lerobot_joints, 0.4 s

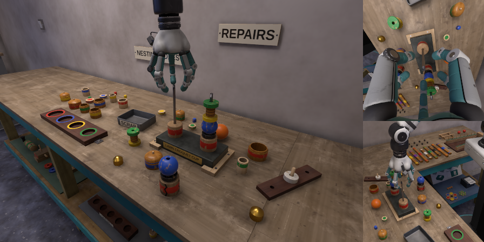R joints -8 27 105 -3 47 64, 587 69 216, 3 -4 -100, 60 -80 5, 70, tips 0 -43 147, 41 -14 147, 25 35 146, -25 35 147, -41 -13 146. Torso joints 786. Base. Camera 232 -396 387, 57 69 -45, 77 -64 -1
{"j1.pos": -8.5, "j2.pos": 27.4, "j3.pos": 104.5, "j4.pos": -3.2, "j5.pos": 46.7, "j6.pos": 63.9, "grip.pos": 44, "thumb_x.pos": 0.0, "thumb_y.pos": -42.6, "thumb_z.pos": 147.0, "index_x.pos": 41.0, "index_y.pos": -13.6, "index_z.pos": 146.7, "middle_x.pos": 25.1, "middle_y.pos": 34.9, "middle_z.pos": 146.4, "ring_x.pos": -24.9, "ring_y.pos": 34.7, "ring_z.pos": 147.0, "little_x.pos": -40.9, "little_y.pos": -12.9, "little_z.pos": 146.4, "t1.pos": 786.2, "forward.pos": 0.0, "left.pos": 0.0, "turn_left.pos": 0.0}

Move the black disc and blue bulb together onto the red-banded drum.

{"j1.pos": -3.2, "j2.pos": 20.8, "j3.pos": 110.8, "j4.pos": 0.0, "j5.pos": 48.2, "j6.pos": 59.2, "grip.pos": 44, "thumb_x.pos": 0.0, "thumb_y.pos": -42.6, "thumb_z.pos": 147.0, "index_x.pos": 40.9, "index_y.pos": -13.6, "index_z.pos": 146.7, "middle_x.pos": 24.9, "middle_y.pos": 34.8, "middle_z.pos": 146.4, "ring_x.pos": -24.9, "ring_y.pos": 34.6, "ring_z.pos": 147.0, "little_x.pos": -41.0, "little_y.pos": -13.0, "little_z.pos": 146.3, "t1.pos": 786.2, "forward.pos": -0.2, "left.pos": 0.0, "turn_left.pos": 0.0}
